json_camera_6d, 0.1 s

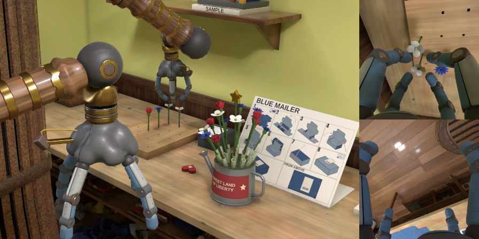R -147 169 970, -2 94 34, 49 -28 82, 195, tips 0 -110 179, 109 0 179, 0 109 179, -109 0 179. L -26 -100 2187, 4 88 47, -4 47 -88, 48, tips 0 34 179, 34 0 179, 0 -34 179, -34 0 178. Camera 816, 2 -94 -34
{"right": {"position": [-0.147, 0.169, 0.970], "rotation": [-0.871, -0.183, 0.456, 0.491, -0.284, 0.823], "gripper": 0.195, "thumb": [0.000, -0.110, 0.179], "index": [0.109, 0.000, 0.179], "middle": [0.000, 0.109, 0.179], "ring": [-0.109, 0.000, 0.179]}, "left": {"position": [-0.026, -0.100, 2.187], "rotation": [0.998, -0.022, -0.053, -0.037, 0.471, -0.882], "gripper": 0.048, "thumb": [0.000, 0.034, 0.179], "index": [0.034, 0.000, 0.179], "middle": [0.000, -0.034, 0.179], "ring": [-0.034, 0.000, 0.178]}}

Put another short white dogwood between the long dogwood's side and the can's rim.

{"right": {"position": [-0.147, 0.169, 0.970], "rotation": [-0.870, -0.184, 0.457, 0.492, -0.284, 0.823], "gripper": 0.195, "thumb": [0.000, -0.110, 0.179], "index": [0.109, 0.000, 0.179], "middle": [0.000, 0.109, 0.179], "ring": [-0.109, 0.000, 0.179]}, "left": {"position": [-0.041, -0.105, 2.221], "rotation": [0.999, -0.001, -0.032, -0.029, 0.387, -0.922], "gripper": 0.048, "thumb": [0.000, 0.034, 0.179], "index": [0.034, 0.000, 0.178], "middle": [0.000, -0.034, 0.179], "ring": [-0.034, 0.000, 0.178]}}
